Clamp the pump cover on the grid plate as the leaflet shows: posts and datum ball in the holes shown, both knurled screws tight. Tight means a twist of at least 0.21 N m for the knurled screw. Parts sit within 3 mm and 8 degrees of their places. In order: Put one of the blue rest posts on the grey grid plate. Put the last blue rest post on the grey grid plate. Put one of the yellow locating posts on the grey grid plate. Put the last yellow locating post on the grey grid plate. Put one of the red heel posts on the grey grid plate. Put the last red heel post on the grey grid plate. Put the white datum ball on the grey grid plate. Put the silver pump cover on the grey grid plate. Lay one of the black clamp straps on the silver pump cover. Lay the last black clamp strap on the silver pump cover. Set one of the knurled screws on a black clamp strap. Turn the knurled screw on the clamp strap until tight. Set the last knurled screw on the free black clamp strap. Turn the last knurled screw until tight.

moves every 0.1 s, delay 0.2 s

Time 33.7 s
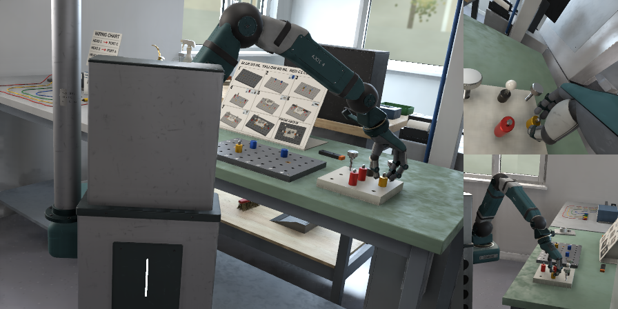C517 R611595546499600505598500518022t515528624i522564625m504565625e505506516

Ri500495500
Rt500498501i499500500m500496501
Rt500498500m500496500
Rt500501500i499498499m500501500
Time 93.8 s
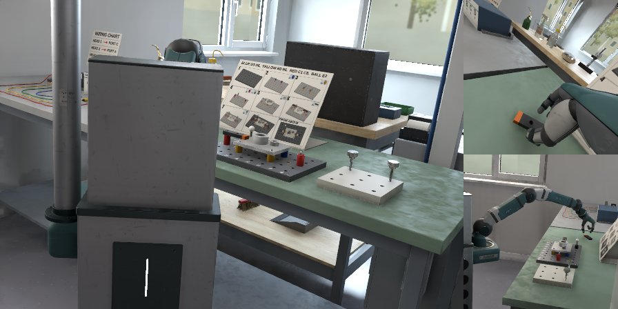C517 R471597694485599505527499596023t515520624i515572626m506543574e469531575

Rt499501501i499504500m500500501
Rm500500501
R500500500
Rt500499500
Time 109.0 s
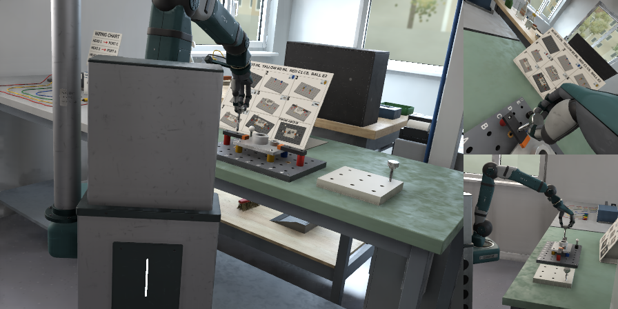C517 R512570620500600500541500591022t515527624i521565625m504564626e468496514

R501507500
R500507500
R500505500
hold
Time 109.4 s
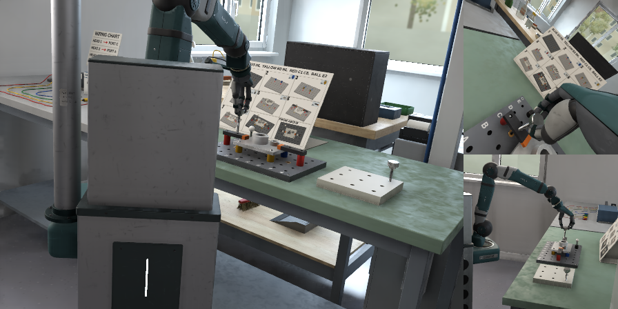C517 R512573620500600500541500591022t515527624i521565625m504564626e468496515

hold
hold
R500507500
R500515500
R500523500
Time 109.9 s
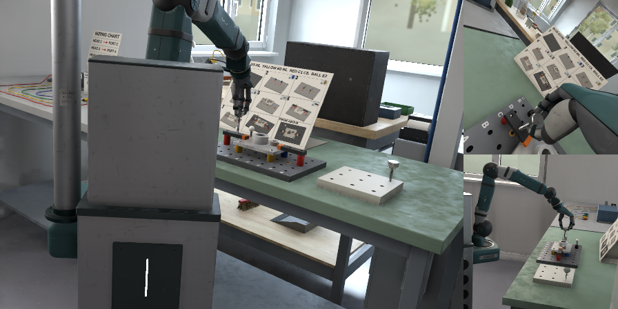C517 R512574620500600500541500591022t515527624i521565625m504564626e469496515

R500525500
R500521500
R500514499
R500508499
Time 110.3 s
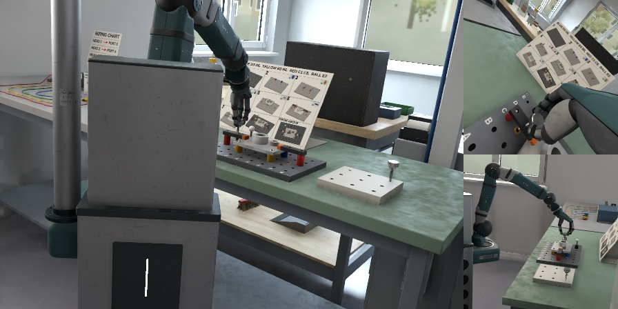C517 R512583620500600500541500591022t515527624i521565625m504564626e470496518

R500504500
R500502500
hold
hold
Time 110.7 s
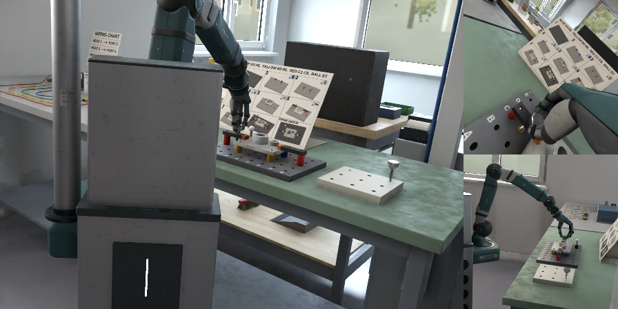C517 R512586620500600500541500591022t515527624i521565626m504564626e470496519

Rt500508499i500494499m500497499
Rt500501500i500500501m500499500
Rt500498500i500502500m500502500
R500498500t500496500i500504500m500504500
R500491500t500492500i500508499m500509500
R500483498i500508499m500508500
R500485487500501500500t500497500i500504500
R500492475500503500500i500501500m500501500
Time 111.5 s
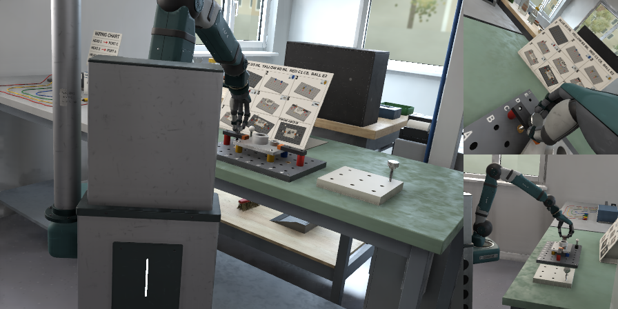C517 R512583620500600500541500591035t516522625i521571626m504571626e470496517

R500500469500504500500
R501505470500504500500
R504512482499503500500
R505516496
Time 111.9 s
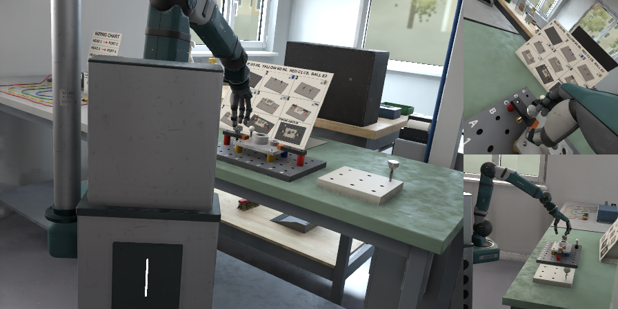C517 R512581611500600500544500590039t516520625i521574626m504574626e467495510

R494513508499498500500
R480506514500494500500
R468501516500491500500m500500499
R467500516500491500500i502509501
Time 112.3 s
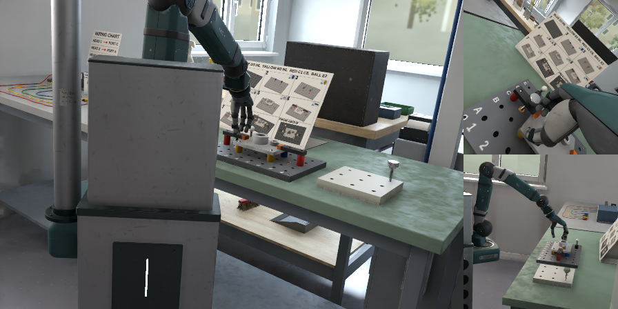C517 R513585608500600500546500589037t516520625i520571625m504573626e467495510

R482496498499496500500i501508501
R502494477499503500500i500502500m501511503
R524499481500508501500i500499500
R533507500500508501500m500501501
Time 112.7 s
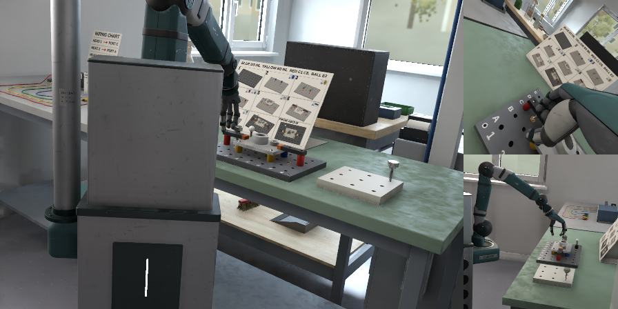C517 R504585611501600500538500593037t516520625i521574625m504570624e465495508

R516510515499502500500
R490504516500495500500m500498500
R471501516500491499500i501506501
R468500516500491500500i502510502
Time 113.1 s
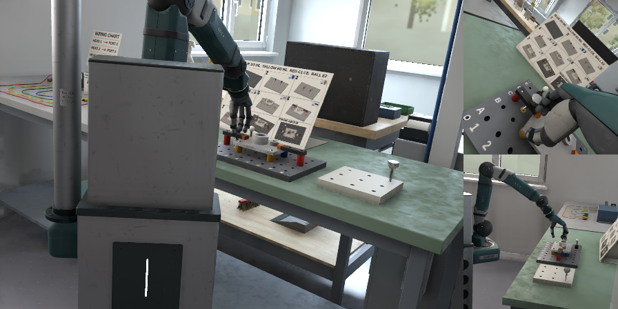C517 R512586609500600500545500589035t516520625i520566624m504574626e466495510

R481496497499496500500i501510502m501507502
R501494477499503501500i500503500m501512503
R524499480500508501500i500499500m501508502
R533507499500508500500m501501500
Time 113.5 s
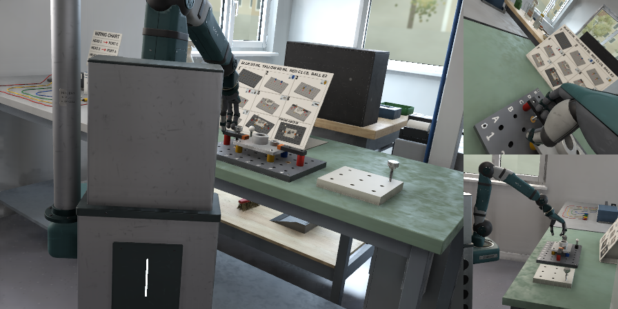C517 R504585611501600500538500593037t516520625i522574626m504569624e465495508

R516510515499502500500
R490504516499495500500
R471501516500491499500m500498500
R468500516500491499500i501511501
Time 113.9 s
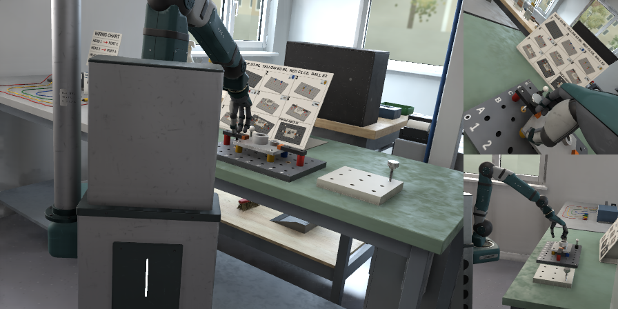C517 R512586609499600500545500589035t516520625i520566624m505575625e467495510

R481496497500496500500i501510501m501507502
R501494477499503501500i500503500m501511503
R524499480500508501500i500499500m500508502
R533507500500508500500m500501501
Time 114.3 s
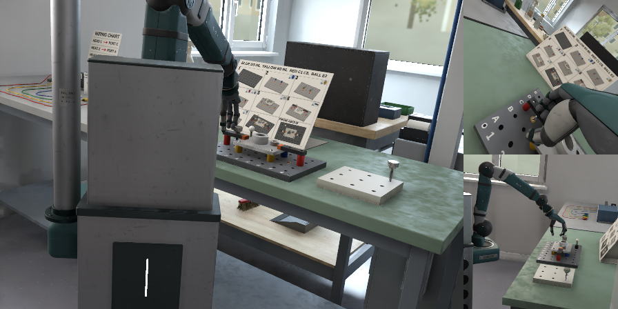C517 R504585609501600500539499592039t516520625i521575626m504572625e464495505

R516510515499502500500m500499500
R489504516499495500500i500499500
R471501516500491500500i501506501
R468501516500491500500i502510502
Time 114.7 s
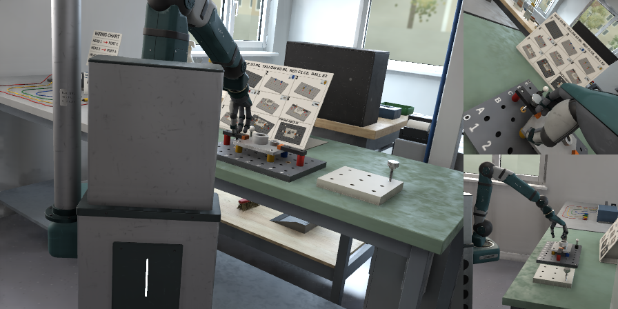C517 R512586609500600500545500589035t516520625i520566624m504574626e467495510

R481497497500496500500i501510502m501507502
R501494477499503500500i500503500m501512503
R524499480499508501500i500499500m501508502
R533507499499508500500m501501500
